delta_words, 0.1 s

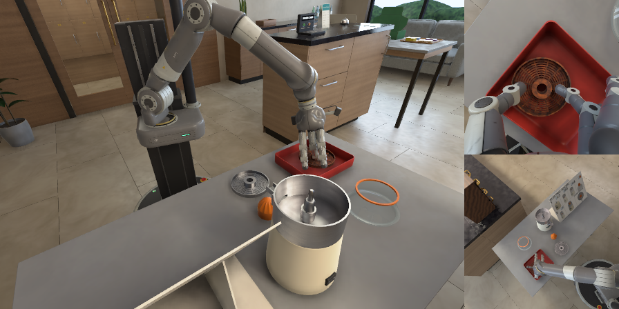R 292 498 753, 27 95 -14, -35 -4 -93, 56, tips 0 -43 176, 30 120 161, 0 37 178, -30 120 161. Camera 536, -3 55 83, 100 6 0

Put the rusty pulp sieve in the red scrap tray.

R left 2 up 22 near 1 tipaway 0 close 1t500502500i500504497m500500500r500504496
